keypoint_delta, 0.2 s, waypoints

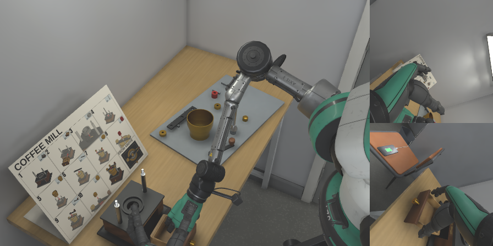R -12 1046 640, -27 95 13, -43 0 -90, 96, tips 15 -12 123, 24 106 124, 6 106 125, -10 41 66, -22 39 59. L -44 700 479, 6 -17 98, 99 -12 -8, 96, tips 15 12 123, 21 -106 124, 4 -106 125, -13 -107 122, -28 -104 102. Base. Camera 1096, 0 69 73, 100 0 0

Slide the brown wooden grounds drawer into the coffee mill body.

R498509502500501500500501500t500500501i500499500m500500500r500500500l500500499 L500500500 B500500500
